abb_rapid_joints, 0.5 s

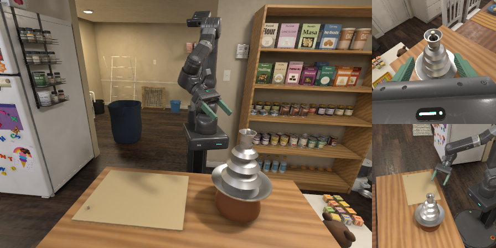R joints 28 14 97 67 55 85, 520 -83 359, 72 47 -51, 55 -84 0, 82. Torso joints 492. Base. Camera 1148 -330 565, -92 16 -35, 16 99 3
MoveAbsJ [27.9,13.7,96.9,66.5,55.3,84.7], vmax, fine, tool0;
g_MoveTo 82.0;
Set_torso [492.0];
Set_base [0.0,0.0,0.0];

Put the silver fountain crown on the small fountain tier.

Stop;
